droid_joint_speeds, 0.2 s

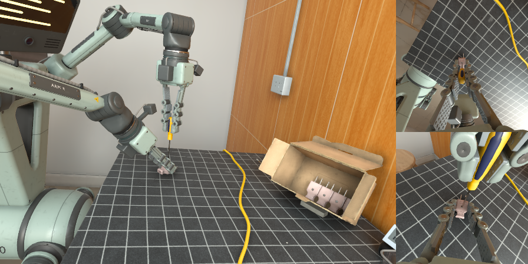R joints -40 120 38 131 77 -29 36, 527 -135 25, 54 46 -71, 65 -76 0, 28. L joints 132 -7 -118 64 -39 84 110, 535 -128 137, 0 0 -100, 79 -61 0, 14. Torso joints 157. Camera 524 -764 314, 13 95 -29, 99 -10 10

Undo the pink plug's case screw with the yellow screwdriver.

[0.00, 0.00, 0.00, 0.00, 0.00, 0.00, 0.00, 1.00, -0.26, 0.10, 0.41, -0.06, -0.43, 0.21, -2.05, 1.00, 0.000]
